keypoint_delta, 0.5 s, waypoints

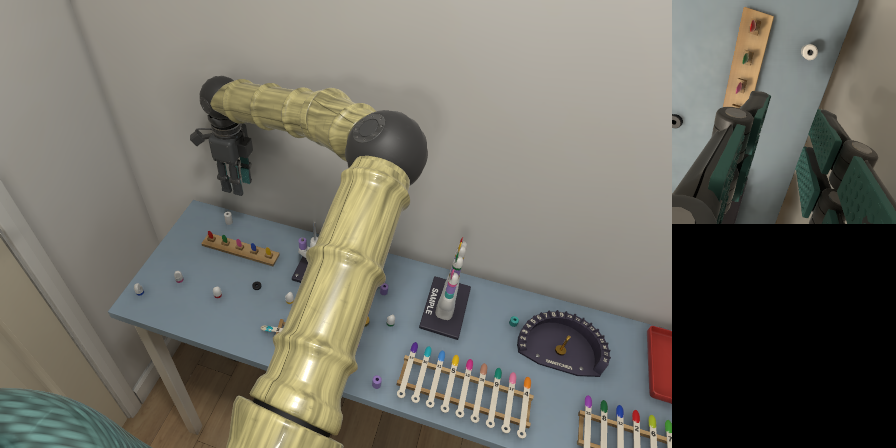R -232 860 925, 0 100 -1, 34 1 94, 32. Base. Camera 1824, 0 74 68, 100 0 0

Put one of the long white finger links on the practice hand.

R438607539499500503499499503 B500500500
